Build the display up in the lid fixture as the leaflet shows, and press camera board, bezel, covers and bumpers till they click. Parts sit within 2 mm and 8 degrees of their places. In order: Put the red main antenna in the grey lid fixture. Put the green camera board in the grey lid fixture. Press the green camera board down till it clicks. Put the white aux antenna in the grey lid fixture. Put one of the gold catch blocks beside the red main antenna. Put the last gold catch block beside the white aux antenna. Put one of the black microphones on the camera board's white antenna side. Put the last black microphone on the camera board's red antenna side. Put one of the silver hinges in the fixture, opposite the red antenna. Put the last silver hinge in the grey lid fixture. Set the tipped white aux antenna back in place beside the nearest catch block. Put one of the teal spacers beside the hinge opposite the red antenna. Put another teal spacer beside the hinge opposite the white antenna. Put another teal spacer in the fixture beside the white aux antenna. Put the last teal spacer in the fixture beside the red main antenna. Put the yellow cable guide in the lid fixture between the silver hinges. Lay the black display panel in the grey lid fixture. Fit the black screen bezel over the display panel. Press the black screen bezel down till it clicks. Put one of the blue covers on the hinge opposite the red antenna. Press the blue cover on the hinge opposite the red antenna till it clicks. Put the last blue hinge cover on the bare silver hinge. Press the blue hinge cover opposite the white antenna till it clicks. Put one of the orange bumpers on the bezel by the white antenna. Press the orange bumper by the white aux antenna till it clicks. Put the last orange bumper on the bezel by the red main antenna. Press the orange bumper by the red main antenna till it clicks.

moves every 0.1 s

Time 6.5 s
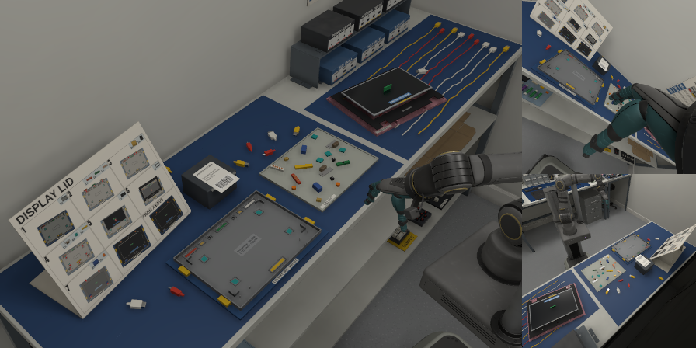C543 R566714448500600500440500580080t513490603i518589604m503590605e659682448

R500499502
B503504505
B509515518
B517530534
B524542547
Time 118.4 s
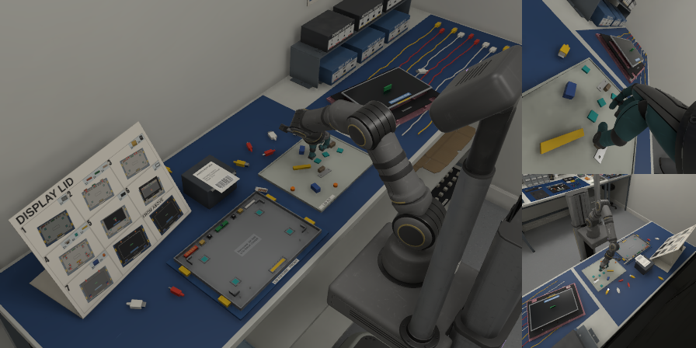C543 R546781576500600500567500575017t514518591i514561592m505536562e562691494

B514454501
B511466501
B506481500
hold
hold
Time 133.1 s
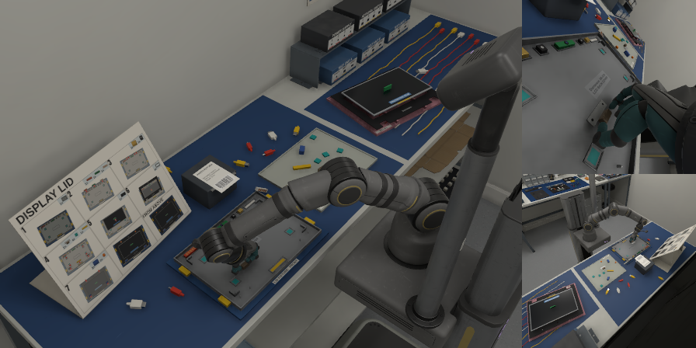C543 R491787471500600500566500575018t514518591i514560591m505536562e545709468

R502476499
R502487499
R502498499
R501504500
hold
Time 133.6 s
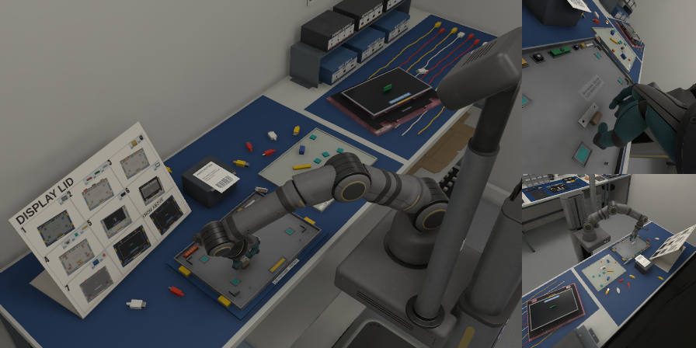C543 R491783471500600500565500576018t514518591i514560591m505536562e547707468

R500501501
hold
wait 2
R500503503500501500500
R499507504500503500500
R499512504
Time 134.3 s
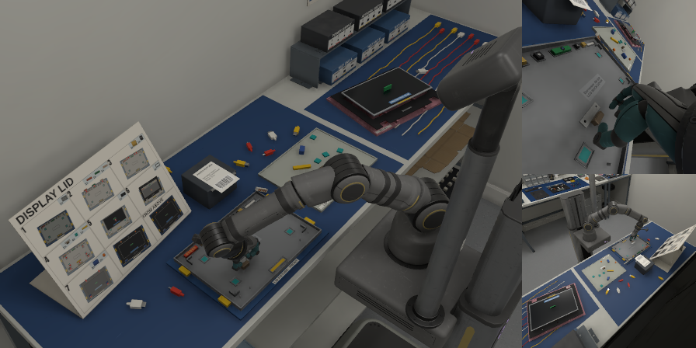C543 R491784471500600500566500575018t514518591i514560591m505536562e546708468

R499514503
R500514502
R500512501
hold
hold
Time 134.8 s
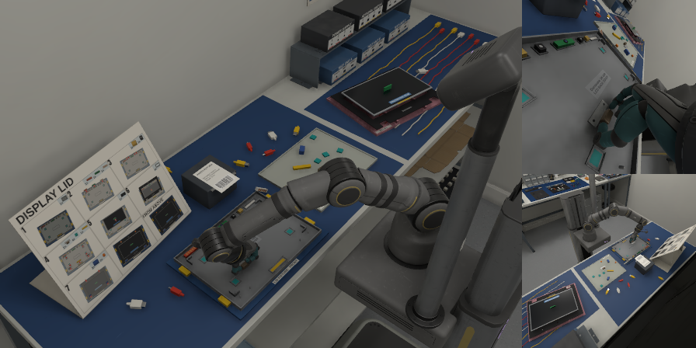C543 R491789472500600500567500574018t514518591i514560591m505536562e545711468

hold
R501500501t501503500i500497500
Rt501505500i500495500
hold
Ri500495500
Rt500501500i501495500
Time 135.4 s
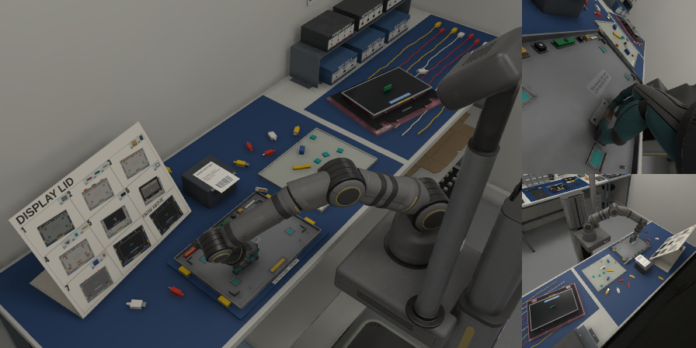C543 R491790472500600500567500574012t514522591i514556592m505536562e545711468

Rt500500499i501497499
Rt500504497i501495497m500500498
Rt500508496i501493496m500500497
hold
Rt501509497i502491496m500500497
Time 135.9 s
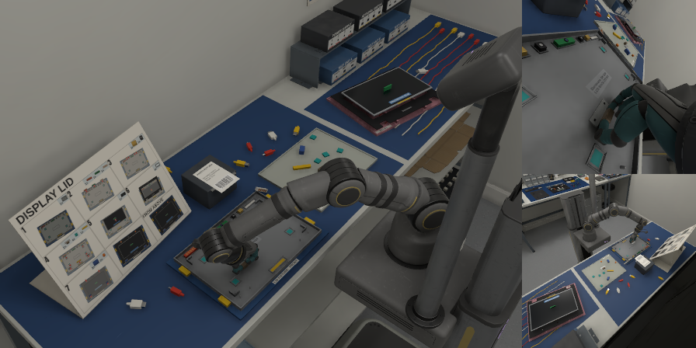C543 R491790472500600500567500574010t514522590i515555591m505536559e545711468

Rm500500497
hold
Ri501490496m500500497
hold
hold
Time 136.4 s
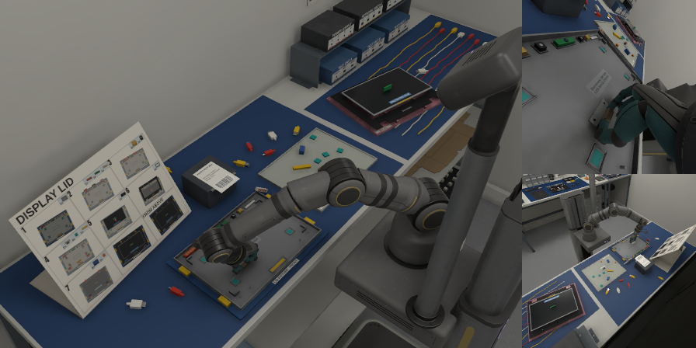C543 R491790472500600500567500574010t515523590i515555591m505536555e545711468

R500496501m500500498
R500492500
R501486496
R502481490
R504479476500499500500m500501499
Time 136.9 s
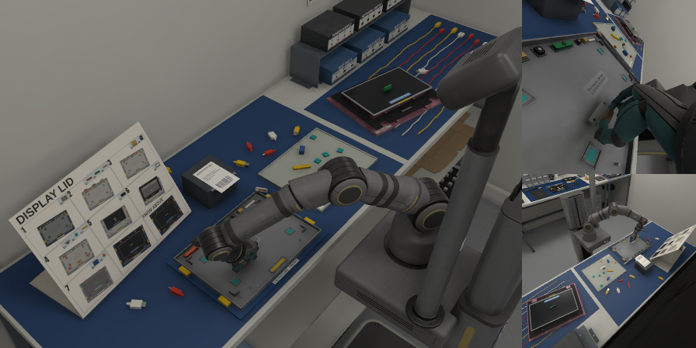C543 R491786470500600500567500574010t515523591i515555592m505536554e545709468

R506481464500498500500
R507488454
R507495451500498500500
R506504459
R505509471
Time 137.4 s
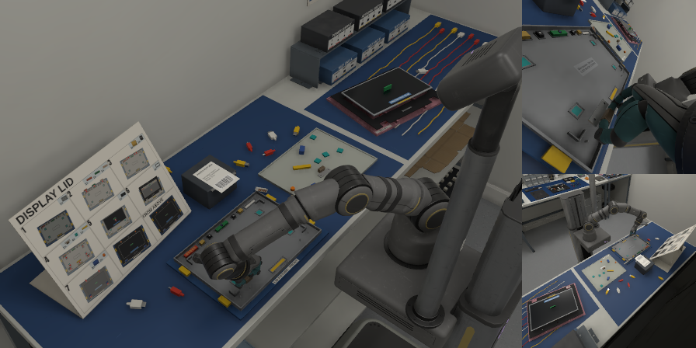C543 R493782453500600500565500576011t515523591i515555592m505537553e547711461

R503511485
R502509494
hold
R500502501
hold
